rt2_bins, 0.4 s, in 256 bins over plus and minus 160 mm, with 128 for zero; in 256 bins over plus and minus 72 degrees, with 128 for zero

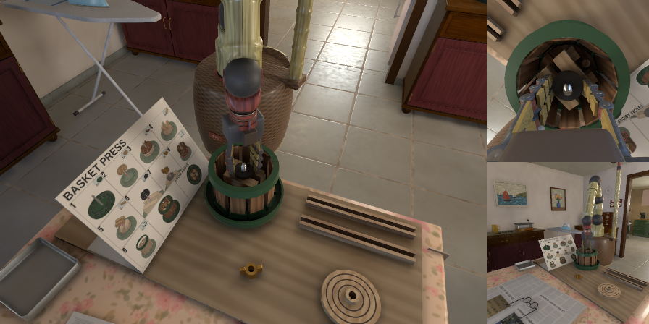R 378 228 932, -2 -1 -100, 82 -58 -1, 55. Base. Camera 852 516 1519, -60 -36 -71, -52 86 0

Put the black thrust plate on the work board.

0 133 134 174 128 128 124 165 128 128 128
